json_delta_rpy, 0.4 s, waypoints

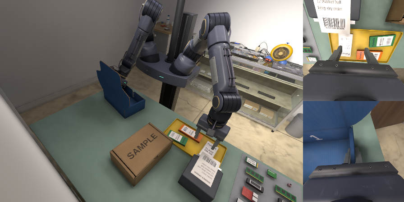R 490 -113 845, 59 -11 -80, -18 -98 0, 9. L 498 506 904, -1 1 -100, -6 -100 -1, 70. Base. Camera 959 497 1405, -66 -42 -63, -60 80 10

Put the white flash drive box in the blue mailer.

{"right": {"position": {"x": 2.9, "y": -0.8, "z": -5.8}, "rotation": {"roll": -0.2, "pitch": -1.5, "yaw": -0.1}, "grip": 0.06}, "left": {"position": {"x": -13.2, "y": 36.5, "z": -52.5}, "rotation": {"roll": -0.1, "pitch": -0.1, "yaw": -1.4}}}
